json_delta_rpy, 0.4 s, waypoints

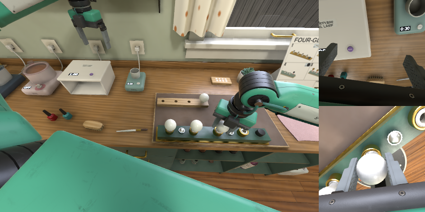R 410 -136 950, 1 0 -100, -23 -97 0, 43. L 556 468 1119, 0 0 -100, 0 -100 0, 110. Base. Camera 127 25 1369, 58 20 -79, 32 -95 0

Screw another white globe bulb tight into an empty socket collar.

{"right": {"position": {"x": -1.0, "y": 0.4, "z": 0.2}, "rotation": {"roll": 0.0, "pitch": 0.0, "yaw": -52.2}, "grip": 0.31}, "left": {"position": {"x": -0.5, "y": 0.2, "z": -0.1}, "rotation": {"roll": 0.0, "pitch": -0.1, "yaw": 0.0}}, "base": {"forward": 0.2, "left": 0.2, "turn_left": 0.0}}
